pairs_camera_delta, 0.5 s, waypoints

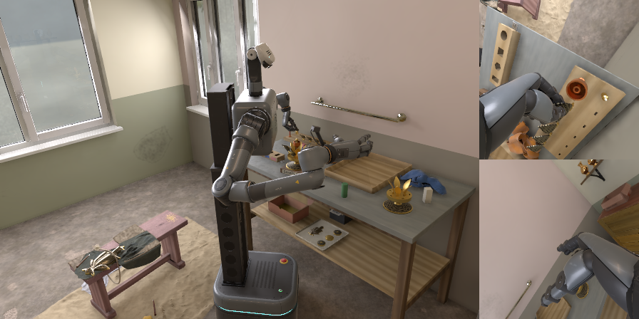R 396 -74 1270, 38 -34 86, 92 11 -37, 96, tips 17 -10 123, 28 100 125, 6 105 125, -18 104 121. L 376 -216 2462, 78 55 30, 57 -82 4, 0, tips 16 -40 123, 24 -54 125, 6 -53 124, -13 -40 59. Base. Camera 933, -7 -91 -41

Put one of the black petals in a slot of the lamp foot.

R: position x=+0 y=+0 z=+0 thumb thumb_x=+0 thumb_y=-1 thumb_z=-1 index index_x=+0 index_y=+4 index_z=-2 ring ring_x=+0 ring_y=+0 ring_z=+0 | L: position x=+9 y=-47 z=-78 rotation rx=-0.3 ry=+1.1 rz=+0.5 thumb thumb_x=+3 thumb_y=-24 thumb_z=-10 index index_x=-1 index_y=+15 index_z=-6 middle middle_x=+0 middle_y=+11 middle_z=-6 ring ring_x=+0 ring_y=-1 ring_z=-2 | base forward=+0 left=+0 turn_left=+0.0
